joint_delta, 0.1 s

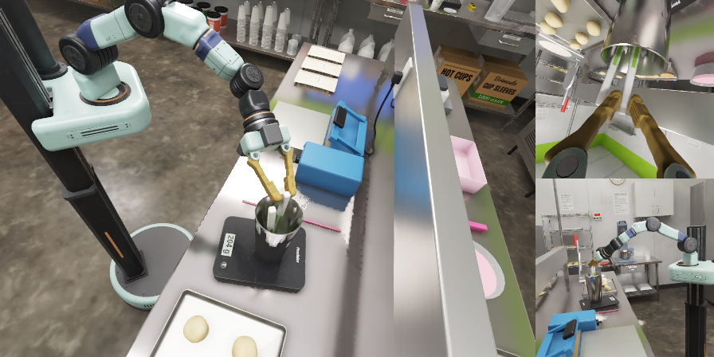R joints 47 50 72 -79 38 -76, 310 -463 250, -3 -85 -52, 100 -4 1, 12. Torso joints 873. Camera 103 -707 649, 37 54 -75, 88 -46 11

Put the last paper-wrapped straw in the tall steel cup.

R499505496499502502499
